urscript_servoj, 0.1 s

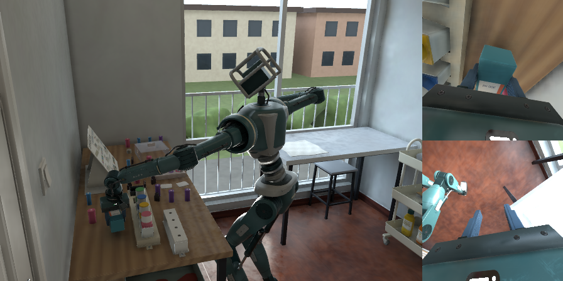R joints 66 130 -80 126 -83 74 -23, 172 -517 174, 0 0 -100, 35 -94 0, 50. L joints 69 82 -91 57 109 -66 115, 383 661 61, 15 -10 -98, 57 82 0, 54. Torso joints 368. Base. Camera -616 1558 853, 48 -81 -32, -86 -51 1
servoj([1.1565, 2.2653, -1.3940, 2.2013, -1.4443, 1.2983, -0.4098]) # right
rq_move(140) # right
servoj([1.2102, 1.4360, -1.5798, 0.9919, 1.9037, -1.1560, 2.0025]) # left
rq_move(130) # left
set_torso([0.368])
set_base([0.000, 0.000, 0.0000])

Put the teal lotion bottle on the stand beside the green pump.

servoj([1.1567, 2.2654, -1.3959, 2.2002, -1.4444, 1.2969, -0.4114]) # right
servoj([1.2986, 1.4887, -1.5093, 1.0509, 1.8223, -1.2941, 2.0498]) # left
rq_move(167) # left
